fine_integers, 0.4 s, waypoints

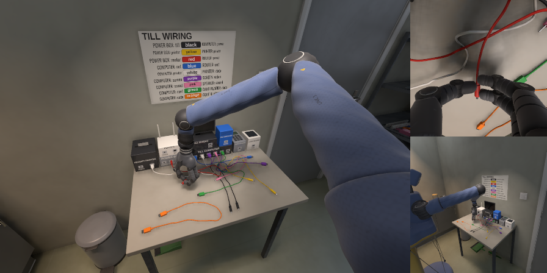R 754 -109 837, -9 9 -99, -77 -64 1, 2, tips 0 -15 159, 15 6 161, -15 11 161. Base. Head -17 32. Camera 143 -31 1501, 81 -25 -54, -29 -96 0
75406,-10898,83733,-27992,13069,1826,166,0,-1525,15933,1517,637,16070,-1517,1144,16071,0,0,0,-2960,5608

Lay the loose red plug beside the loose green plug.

73485,-12531,81140,-28661,11850,1944,0,0,-18,14924,1517,-643,15272,-1517,-138,15361,0,1,-6,-2958,5609
